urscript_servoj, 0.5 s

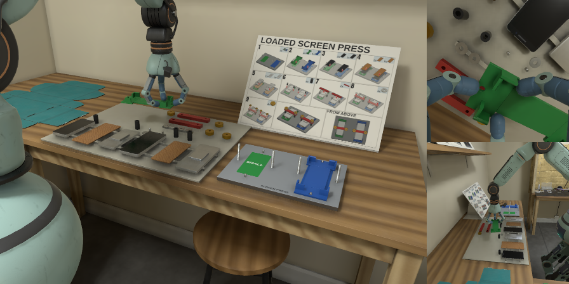R joints -4 38 93 -3 42 -94, 533 31 91, 1 -3 -100, -19 98 -3, 46, tips 0 -31 135, 27 15 133, -27 15 133. Torso joints 289. Base. Camera -289 -496 424, 83 37 -42, 42 -91 3
servoj([-0.0710, 0.6691, 1.6147, -0.0602, 0.7311, -1.6471])
rq_move(172)
set_thumb([0.000, -0.031, 0.135])
set_index([0.027, 0.015, 0.133])
set_middle([-0.027, 0.015, 0.133])
set_torso([0.289])
set_base([0.000, 0.000, 0.0000])

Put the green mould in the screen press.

servoj([0.1123, 0.6052, 1.7525, -0.0468, 0.6763, -1.2838])
rq_move(199)
set_thumb([0.000, -0.028, 0.133])
set_index([0.018, 0.012, 0.129])
set_middle([-0.018, 0.012, 0.129])
